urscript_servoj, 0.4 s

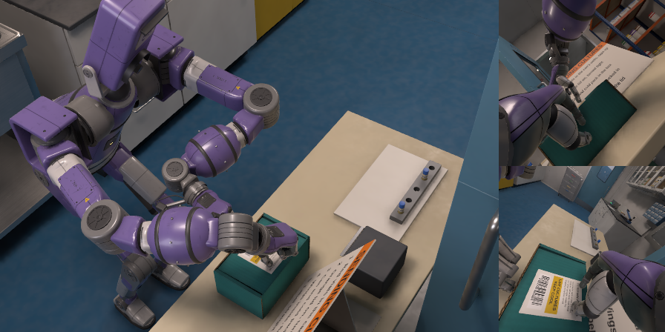R joints 126 25 -72 53 105 -77 -45, 670 -89 108, 1 1 -100, 30 95 1, 15, tips 15 26 124, 15 69 126, 6 44 74, -10 41 66. L joints 119 12 -102 119 0 -98 91, 544 -87 62, 67 0 -74, -72 24 -65, 7, tips 15 -31 124, 16 -62 125, 7 -44 74, -10 -40 66. Torso joints 265. Base. Camera 1150 -732 1275, -44 52 -73, 80 59 -6
servoj([2.1923, 0.4309, -1.2552, 0.9285, 1.8359, -1.3377, -0.7874]) # right
rq_move(215) # right
set_thumb([0.015, 0.026, 0.124]) # right
set_index([0.015, 0.069, 0.126]) # right
set_middle([0.006, 0.044, 0.074]) # right
set_ring([-0.010, 0.041, 0.066]) # right
servoj([2.0836, 0.2159, -1.7799, 2.0724, 0.0076, -1.7028, 1.5824]) # left
rq_move(237) # left
set_thumb([0.015, -0.031, 0.124]) # left
set_index([0.016, -0.062, 0.125]) # left
set_middle([0.007, -0.044, 0.074]) # left
set_ring([-0.010, -0.040, 0.066]) # left
set_torso([0.265])
set_base([0.000, 0.000, 0.0000])

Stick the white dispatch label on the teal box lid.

servoj([2.1655, 0.4888, -1.2556, 1.0528, 1.8188, -1.3133, -0.7273]) # right
rq_move(216) # right
set_thumb([0.014, 0.026, 0.124]) # right
set_index([0.015, 0.067, 0.126]) # right
servoj([2.0838, 0.2152, -1.7789, 2.0707, 0.0099, -1.7014, 1.5833]) # left
rq_move(236) # left
set_index([0.015, -0.062, 0.125]) # left
set_middle([0.007, -0.044, 0.073]) # left
set_ring([-0.010, -0.040, 0.065]) # left
